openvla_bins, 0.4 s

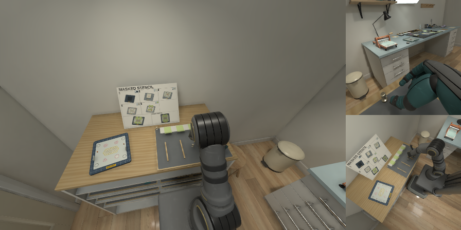R 304 174 701, 58 15 80, 64 52 -56, 15, tips 13 20 105, 13 58 106, 5 37 62. Base. Camera 660, 0 -74 -68

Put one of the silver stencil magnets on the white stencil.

143 129 149 128 128 128 0 128 132 127 128 124 127 128 128 128 128 128 128
